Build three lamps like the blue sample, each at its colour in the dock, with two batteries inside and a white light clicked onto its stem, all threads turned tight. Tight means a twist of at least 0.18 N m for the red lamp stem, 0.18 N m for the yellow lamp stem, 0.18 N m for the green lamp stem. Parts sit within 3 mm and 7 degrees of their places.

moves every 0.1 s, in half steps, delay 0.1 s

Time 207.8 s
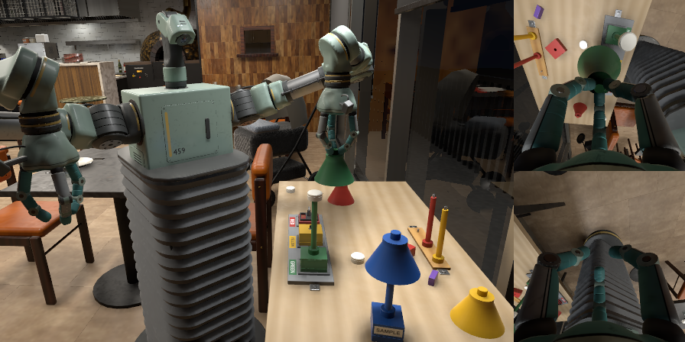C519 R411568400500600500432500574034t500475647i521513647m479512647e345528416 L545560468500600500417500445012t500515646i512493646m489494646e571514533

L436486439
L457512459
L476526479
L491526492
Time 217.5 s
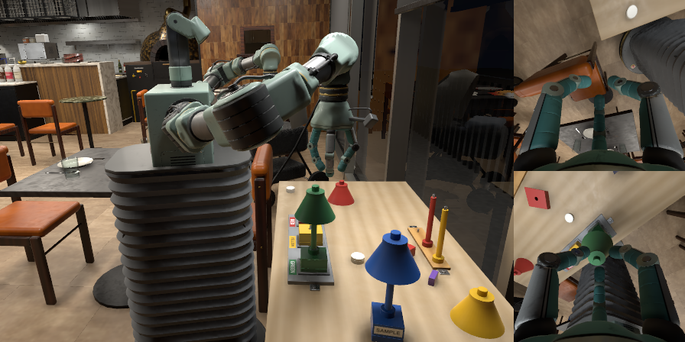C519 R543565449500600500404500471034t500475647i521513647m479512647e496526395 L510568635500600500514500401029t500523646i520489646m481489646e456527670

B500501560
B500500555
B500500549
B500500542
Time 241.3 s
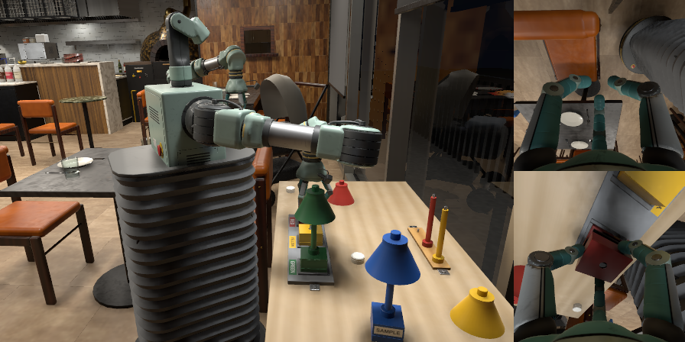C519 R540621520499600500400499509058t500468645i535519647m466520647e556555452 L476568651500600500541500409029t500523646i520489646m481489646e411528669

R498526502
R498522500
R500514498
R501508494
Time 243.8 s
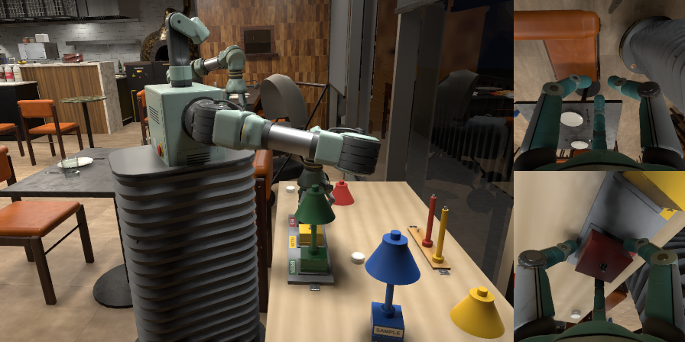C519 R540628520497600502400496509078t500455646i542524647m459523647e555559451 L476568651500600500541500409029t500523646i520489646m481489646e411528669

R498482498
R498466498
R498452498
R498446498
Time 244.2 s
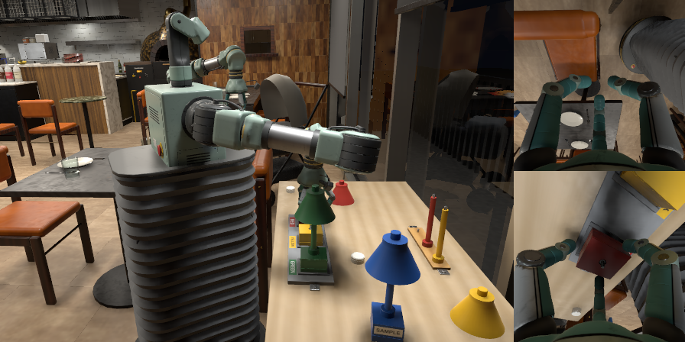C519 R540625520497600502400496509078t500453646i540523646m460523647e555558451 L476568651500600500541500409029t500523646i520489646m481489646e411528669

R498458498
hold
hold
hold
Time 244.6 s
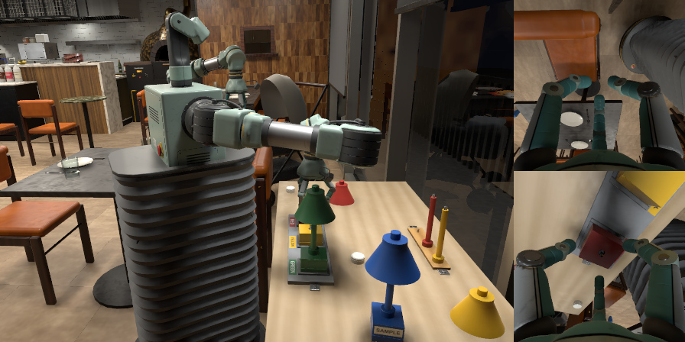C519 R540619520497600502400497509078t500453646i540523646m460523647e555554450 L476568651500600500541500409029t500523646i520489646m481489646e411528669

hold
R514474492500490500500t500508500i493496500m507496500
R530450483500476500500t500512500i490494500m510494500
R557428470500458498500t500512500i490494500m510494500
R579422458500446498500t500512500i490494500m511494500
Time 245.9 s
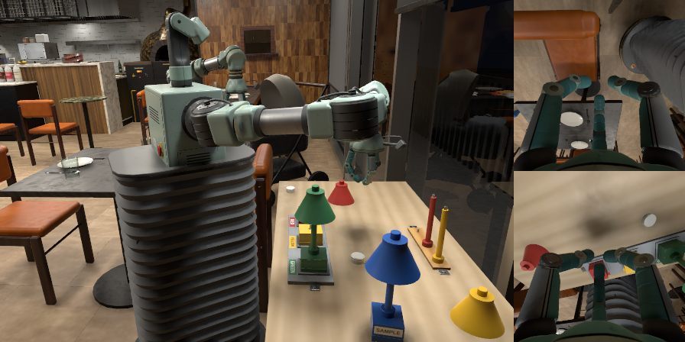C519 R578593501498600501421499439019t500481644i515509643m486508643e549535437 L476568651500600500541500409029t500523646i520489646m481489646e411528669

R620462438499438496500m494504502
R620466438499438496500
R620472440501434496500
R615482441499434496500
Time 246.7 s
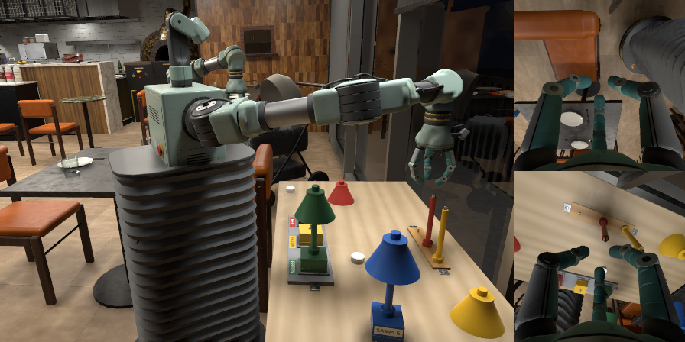C519 R615588482499600501474500403035t500475647i522513647m478513647e553529447 L476568651500600500541500409029t500523646i520489646m481489646e411528669

R512530492
R503516496
hold
hold
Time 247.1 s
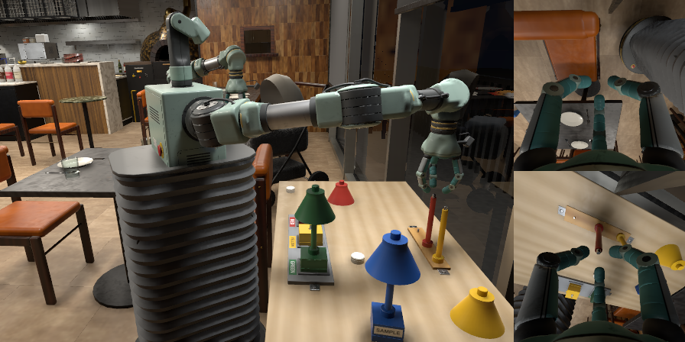C519 R618592481500600500479500402035t500475647i522513647m478513647e554532450 L476568651500600500541500409029t500523646i520489646m481489646e411528669

R496498499
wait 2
R496514499
R496532499
R496550499
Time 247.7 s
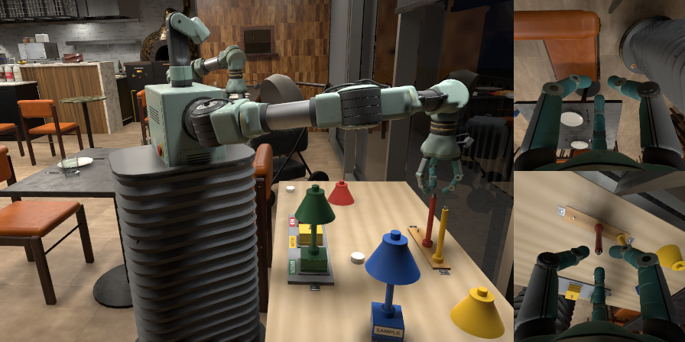C519 R618594481500600500479500402035t500475647i522513647m478513647e554532449 L476568651500600500541500409029t500523646i520489646m481489646e411528669

R498554500
R498544500
R498532500
hold
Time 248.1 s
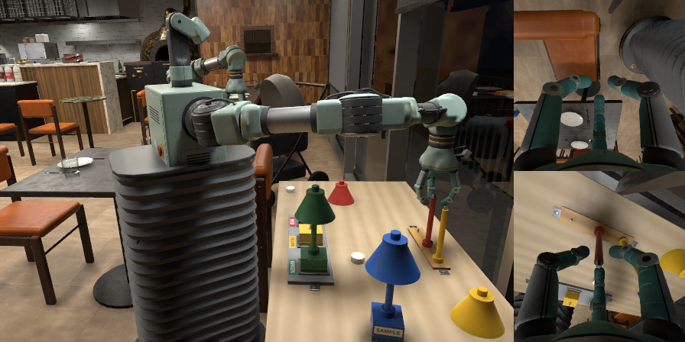C519 R618602481500600500479500402035t500475647i522513647m478513647e555537449 L476568651500600500541500409029t500523646i520489646m481489646e411528669

hold
hold
hold
Rt500505500i495497500m504497500
hold
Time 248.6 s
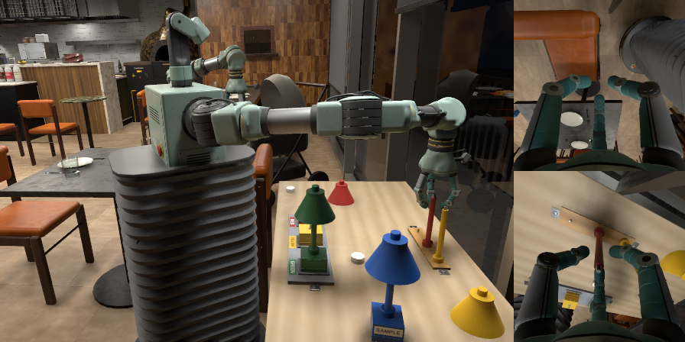C519 R618604481500600500479500402035t500475647i522513647m478513647e555538449 L476568651500600500541500409029t500523646i520489646m481489646e411528669

Rt500505500i495497500m504497500
Rt500505500i495497500m505498500
Rt500505500i495497500m505498500
Rt500505500i495497500m505498500
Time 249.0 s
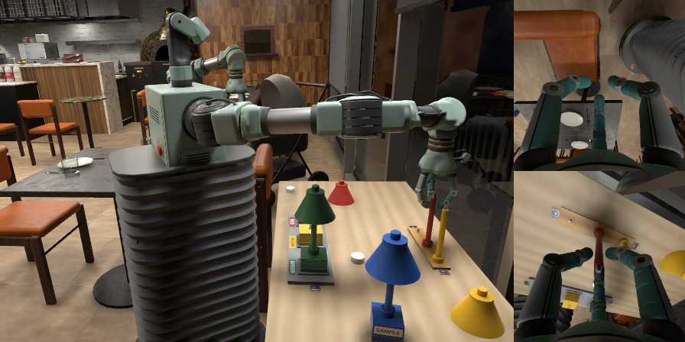C519 R618604481500600500479500402022t500481647i516509647m483510647e555538449 L476568651500600500541500409029t500523646i520489646m481489646e411528669

Rt500505500i495497500m505497500
Rt500505500i495497500m505497500
Rt500505500i494497500m505497500
Rt500501499i497499499m502499499
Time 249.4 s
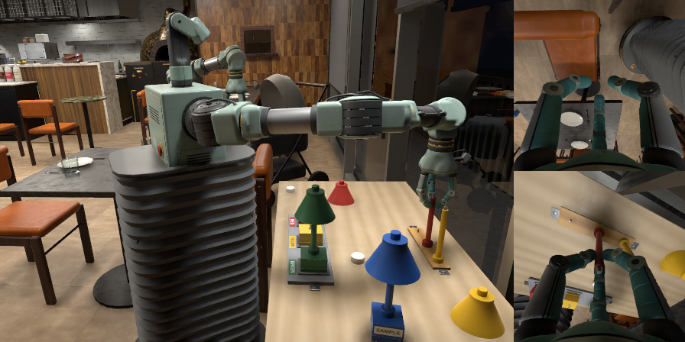C519 R618604481500600500479500402012t500487647i511507648m488507647e555538449 L476568651500600500541500409029t500523646i520489646m481489646e411528669

Rt500506497i492495495m507495496
Rt500511494i486492490m514492491
Rt500514493i483490488m517490489
hold
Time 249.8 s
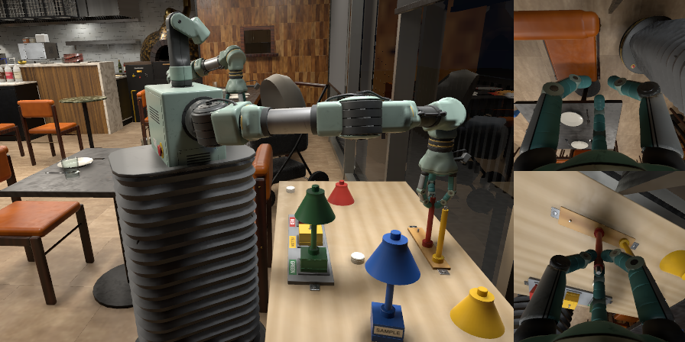C519 R618604481500600500479500402009t500487647i510506647m488506647e555538449 L476568651500600500541500409029t500523646i520489646m481489646e411528669

Rt500513493
Ri485491490
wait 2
R498478500
R496456499500496500500
R485430505500482500500
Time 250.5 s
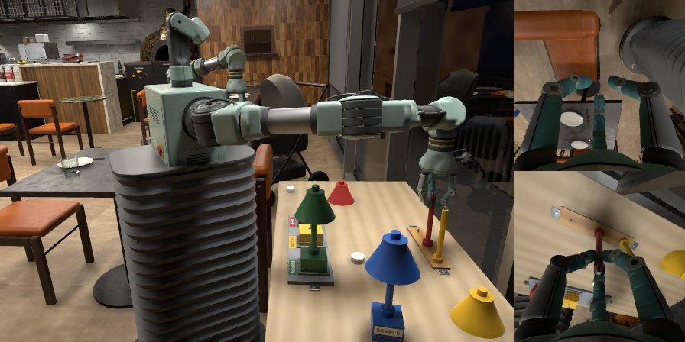C519 R618603481500600500479500402008t500488646i509506646m489507646e555538449 L476568651500600500541500409029t500523646i520489646m481489646e411528669

R469414512500464500500
R442414525500436500500
R418424535500412500500
R396438545500398500500
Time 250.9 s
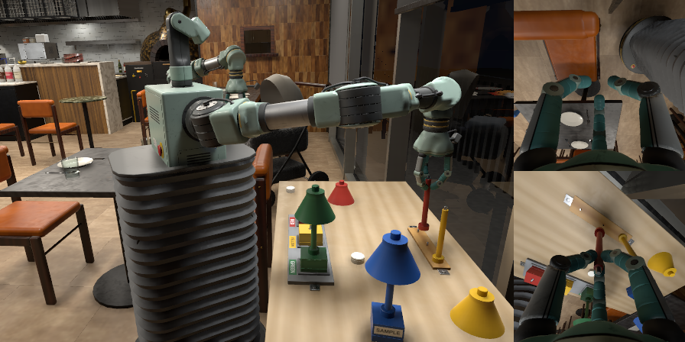C519 R612590484500600500503500400008t500488646i509506646m489506646e553531446 L476568651500600500541500409029t500523646i520489646m481489646e411528669

R384448553500392502500
R375456555500394502500
R373462559500394502500e479468480
R371466559500398502500e484468489
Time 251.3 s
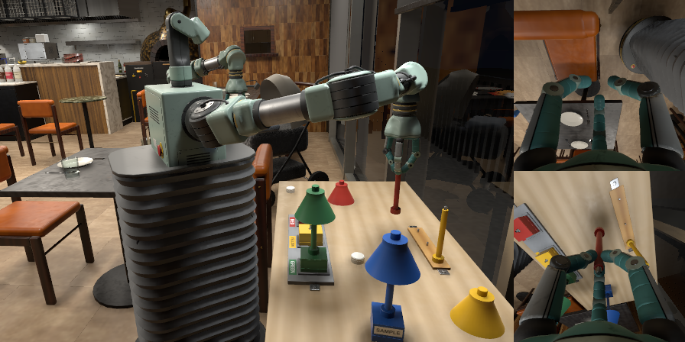C519 R596582491501600500553500415008t500488646i509506646m489506646e548525440 L476568651500600500541500409029t500523646i520489646m481489646e411528669

R368470560500398502500
R368476560500398502500
R366480562502396502500
R368486562502394502500
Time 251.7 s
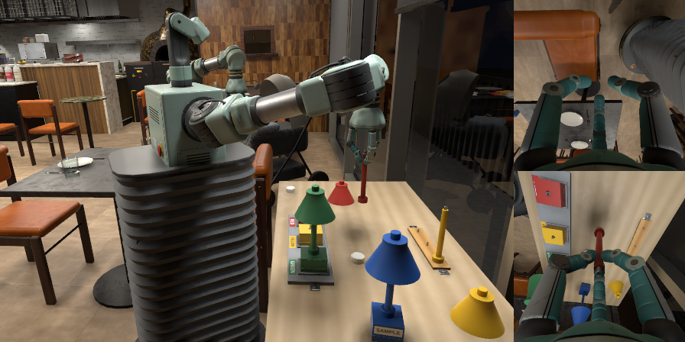C519 R573577503501600500594499466008t500488646i509506646m489506646e545520438 L476568651500600500541500409029t500523646i520489646m481489646e411528669

R368490560502392502500
R375498557500392502500i486490490
R382506553500396502500
R398518545500412502500
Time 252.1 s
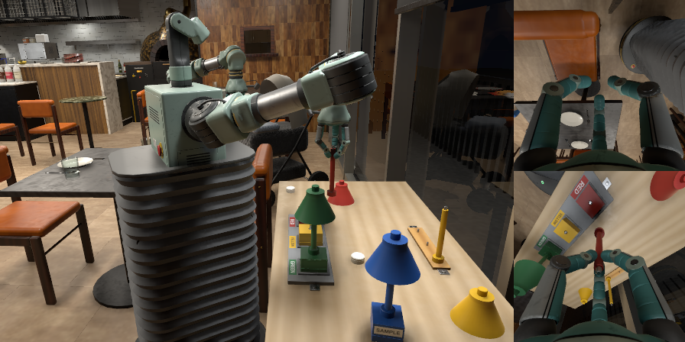C519 R552576513501600500596499526008t500488646i509506646m489507646e546516442 L476568651500600500541500409029t500523646i520489646m481489646e411528669

R416528537502434502500
R442536524502458502500
R467540514502476500500
R485530505
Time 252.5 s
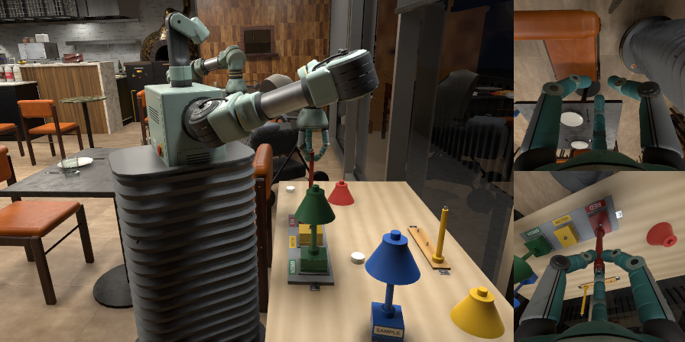C519 R539581519500600500580500560008t500488646i510505646m489507646e550516450 L476568651500600500541500409029t500523646i520489646m481489646e411528669

hold
hold
R498500498
hold
hold
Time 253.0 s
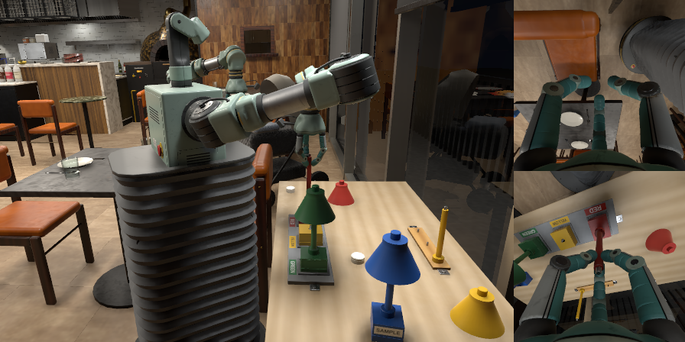C519 R538584520500600500578500562008t500488646i510505646m489507646e551518451 L476568651500600500541500409029t500523646i520489646m481489646e411528669

hold
hold
hold
R499498496
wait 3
R500510500
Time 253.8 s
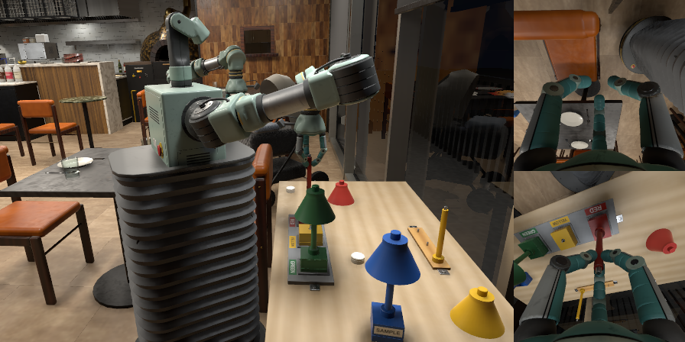C519 R538585519500600500579500562008t500488646i510505646m489507646e551518451 L476568651500600500541500409029t500523646i520489646m481489646e411528669

R502520502
R502526502500500502500
R502522500
R500516500
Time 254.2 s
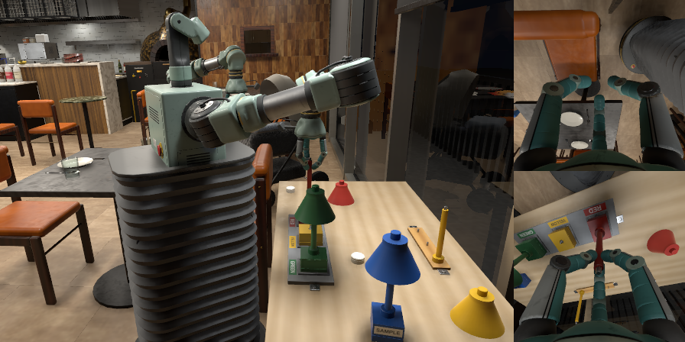C519 R538588520500600500579500562008t500488646i510505646m489507646e552519451 L476568651500600500541500409029t500523646i520489646m481489646e411528669

R498514498
R498512498
R498510498
R498506498
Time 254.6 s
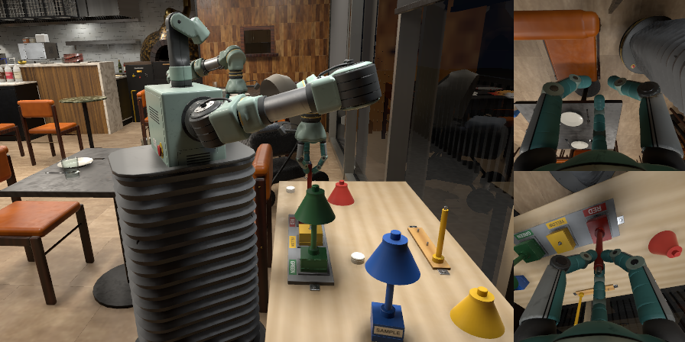C519 R538591520499600500579500562008t500488646i510505646m489507646e553521452 L476568651500600500541500409029t500523646i520489646m481489646e411528669

hold
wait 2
R498500500
R498500502500508500500
R498500502500544500500e502500509
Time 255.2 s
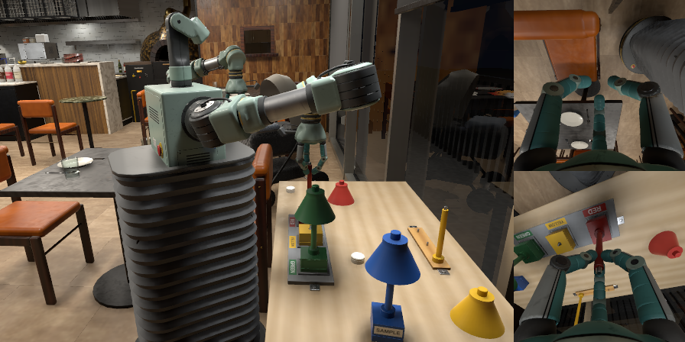C519 R538591520499600500579500562008t500488646i510506646m489507646e553522452 L476568651500600500541500409029t500523646i520489646m481489646e411528669

R498500500500584500500
R498500498500616500500
R498500498500630500500
R498500498500636500500
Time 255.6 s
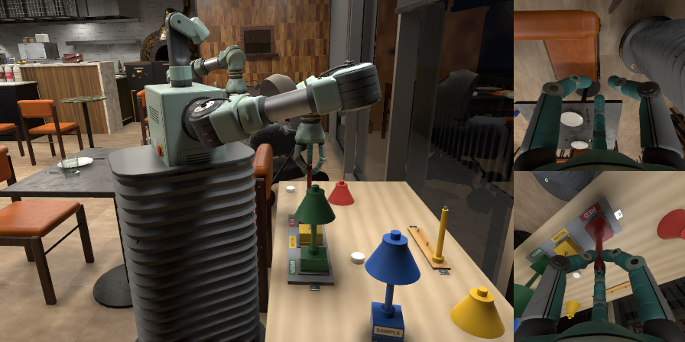C519 R538591520499600500596501530008t500488646i510505646m489507646e553522452 L476568651500600500541500409029t500523646i520489646m481489646e411528669

R498500500500638500500
R498500500500638500500
R498500500500638500500i485491491m515488490
R498500498500638500500
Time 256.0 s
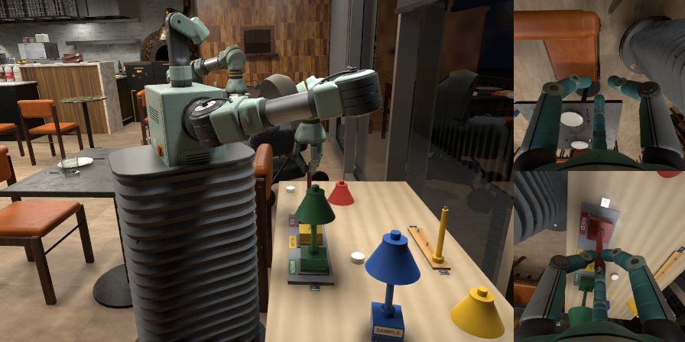C519 R538591521499600500589501455008t500488646i511505646m490508646e554526452 L476568651500600500541500409029t500523646i520489646m481489646e411528669

R498500498500638500500
R498500498498638500500
R498500498498636500500i484492491m514488490e505518505
R498500500500636500500
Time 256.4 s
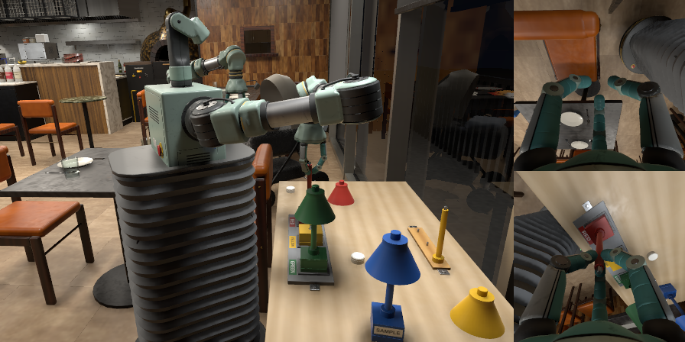C519 R538591520500600500532500405008t500488646i511505647m490507646e555529452 L476568651500600500541500409029t500523646i520489646m481489646e411528669

R498500500500638500500
R498500500500638500500
R498500498500638500500
R498502498500638500500
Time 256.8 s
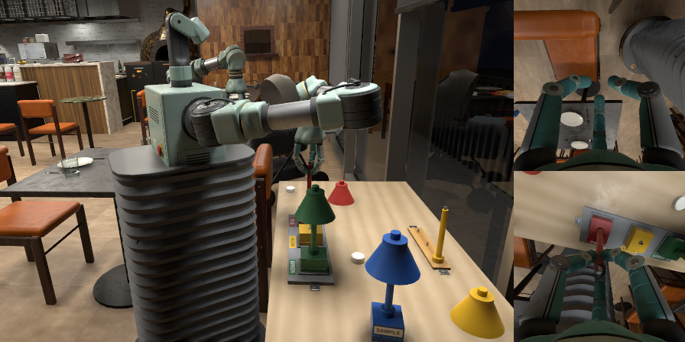C519 R538591521500600500456500410008t500488646i511505647m490507646e555533452 L476568651500600500541500409029t500523646i520489646m481489646e411528669

R498502498500638500500
R498500498500638500500t500513493i483493491m513487490
R498500500500638500500
R498502500500638500500
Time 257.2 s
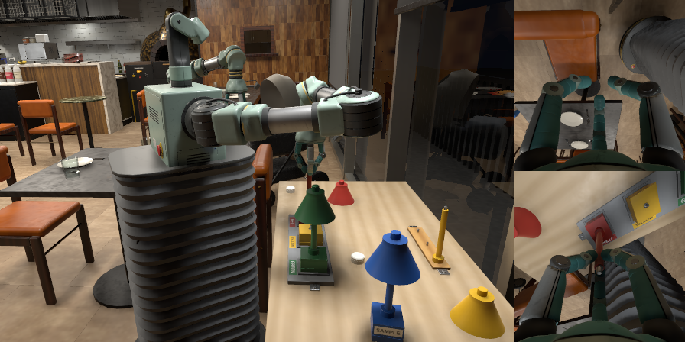C519 R538591521500600500406500467008t500488646i511505647m490507646e556537453 L476568651500600500541500409029t500523646i520489646m481489646e411528669

R498502500500636500500
R498502498500636500500e503526507
R498502498500636500500
R498500498500638500500
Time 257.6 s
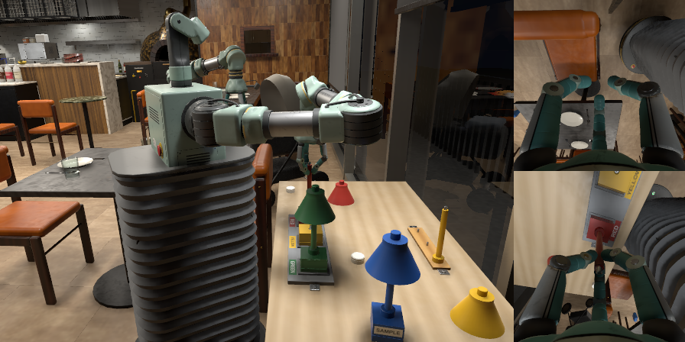C519 R538591521500600500409500542008t500488646i511505647m490507646e557542453 L476568651500600500541500409029t500523646i520489646m481489646e411528669

R498502498500638500500
R498502500500638500500
R498500500500630500500
R500500500500594500500
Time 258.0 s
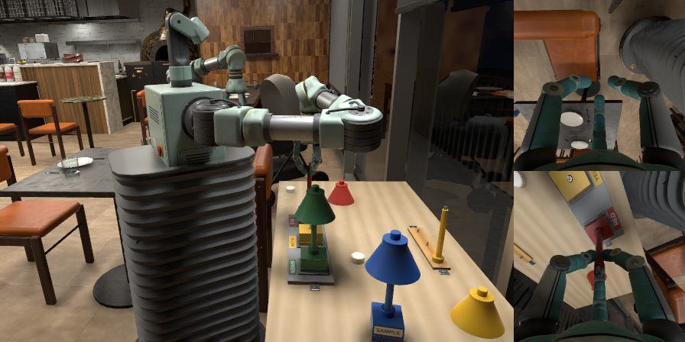C519 R538591520500600500465500594008t500488646i510505647m489506646e557546454 L476568651500600500541500409029t500523646i520489646m481489646e411528669

R500500498500554500500
hold
hold
hold
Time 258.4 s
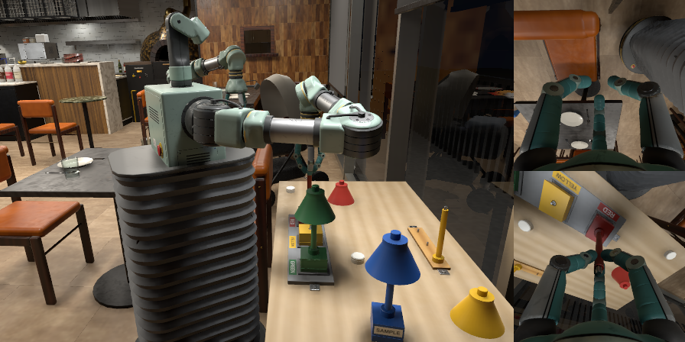C519 R538591520500600500505500600008t500488646i510505647m489506646e557549455 L476568651500600500541500409029t500523646i520489646m481489646e411528669

Ri483494491m513488491
R498502500500476500500t500507497i491497496m507494496
R498502500500432500500t500499500i500499500m501500500
R500502500502392500500t500498500i501500500m499501500
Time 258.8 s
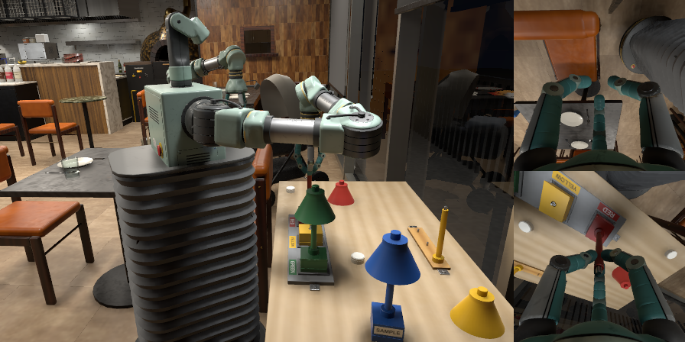C519 R538591520500600500504500600009t500488646i510505647m489506646e557549455 L476568651500600500541500409029t500523646i520489646m481489646e411528669

R500502498502368500500t500498500i503501500m498502500
R500500498502360500500t500498500i504502500m497502500
R498496498500358500500t500494500i507504500m494503500
R498496498500356500500i507504499
